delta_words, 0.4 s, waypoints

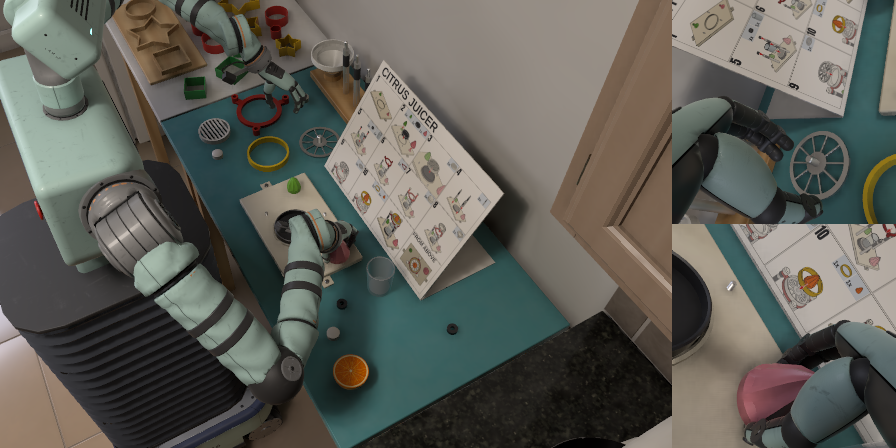R -6 1172 788, -3 100 0, 66 2 75, 46, tips 13 10 105, 18 68 105, 3 68 105. L -127 1067 1118, 0 100 0, -98 0 19, 43, tips 12 -12 105, 17 -67 105, 3 -67 105. Base. Camera 1999, -1 81 59, 100 1 0

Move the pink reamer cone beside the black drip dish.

R down 1 tipaway 0 open 17t500490499i500510500m500510500 L right 0 open 1t501501500i500500500m500500500 B500500500
